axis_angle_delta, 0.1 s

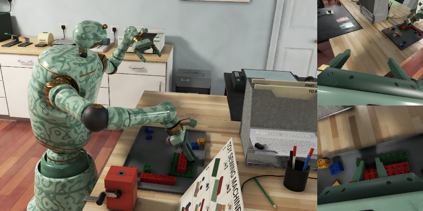R 677 -279 34, 52 -2 -85, -5 -100 0, 30. L 414 379 263, 68 -48 -56, -64 -76 -11, 110. Base. Camera 677 -1387 720, -11 91 -39, 99 13 2

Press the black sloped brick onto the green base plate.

right position: -0.1 0.0 -1.2; rotation: 0.33 0.94 0.00 1.1; gripper: 0.0
left position: 0.1 0.0 0.0; rotation: -0.02 1.00 -0.01 0.1
base: 0.0 0.0 0.0
